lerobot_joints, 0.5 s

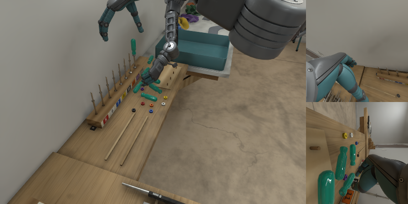R joints 1 64 -63 122 -44 -41 32, 376 -231 48, 68 -35 -64, 46 89 0, 11, tips 15 28 124, 15 66 125, 6 43 74, -10 40 66. L joints 91 23 -78 108 58 -96 79, 514 -7 422, 0 0 -100, -100 0 0, 96, tips 15 12 123, 21 -106 124, 4 -106 125, -13 -107 122. Torso joints 617. Base. Camera 669 602 667, -30 -70 -65, -92 39 0
{"right_j1.pos": 1.2, "right_j2.pos": 63.7, "right_j3.pos": -63.0, "right_j4.pos": 122.0, "right_j5.pos": -43.7, "right_j6.pos": -41.4, "right_j7.pos": 32.0, "right_grip.pos": 12, "right_thumb_x.pos": 15.1, "right_thumb_y.pos": 28.1, "right_thumb_z.pos": 124.1, "right_index_x.pos": 15.0, "right_index_y.pos": 65.6, "right_index_z.pos": 125.1, "right_middle_x.pos": 6.2, "right_middle_y.pos": 43.3, "right_middle_z.pos": 74.1, "right_ring_x.pos": -9.6, "right_ring_y.pos": 40.2, "right_ring_z.pos": 65.7, "left_j1.pos": 91.2, "left_j2.pos": 23.1, "left_j3.pos": -77.8, "left_j4.pos": 107.6, "left_j5.pos": 57.8, "left_j6.pos": -96.4, "left_j7.pos": 79.0, "left_grip.pos": 100, "left_thumb_x.pos": 15.1, "left_thumb_y.pos": 12.0, "left_thumb_z.pos": 123.1, "left_index_x.pos": 21.1, "left_index_y.pos": -105.7, "left_index_z.pos": 124.2, "left_middle_x.pos": 4.0, "left_middle_y.pos": -106.3, "left_middle_z.pos": 125.3, "left_ring_x.pos": -12.5, "left_ring_y.pos": -106.9, "left_ring_z.pos": 121.6, "t1.pos": 616.6, "forward.pos": 0.0, "left.pos": 0.0, "turn_left.pos": 0.0}

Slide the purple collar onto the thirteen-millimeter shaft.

{"right_j1.pos": 0.4, "right_j2.pos": 61.5, "right_j3.pos": -63.1, "right_j4.pos": 118.0, "right_j5.pos": -47.0, "right_j6.pos": -39.4, "right_j7.pos": 34.1, "right_grip.pos": 12, "right_thumb_x.pos": 15.3, "right_thumb_y.pos": 27.8, "right_thumb_z.pos": 124.2, "right_index_x.pos": 15.6, "right_index_y.pos": 66.0, "right_index_z.pos": 125.3, "right_middle_x.pos": 6.1, "right_middle_y.pos": 43.3, "right_middle_z.pos": 74.5, "right_ring_x.pos": -9.6, "right_ring_y.pos": 40.2, "right_ring_z.pos": 65.8, "left_j1.pos": 91.2, "left_j2.pos": 23.1, "left_j3.pos": -77.8, "left_j4.pos": 107.6, "left_j5.pos": 57.8, "left_j6.pos": -96.4, "left_j7.pos": 79.0, "left_grip.pos": 100, "left_thumb_x.pos": 15.1, "left_thumb_y.pos": 12.0, "left_thumb_z.pos": 123.1, "left_index_x.pos": 21.1, "left_index_y.pos": -105.7, "left_index_z.pos": 124.2, "left_middle_x.pos": 4.0, "left_middle_y.pos": -106.3, "left_middle_z.pos": 125.3, "left_ring_x.pos": -12.5, "left_ring_y.pos": -106.9, "left_ring_z.pos": 121.6, "t1.pos": 616.6, "forward.pos": 0.2, "left.pos": 0.1, "turn_left.pos": 0.0}
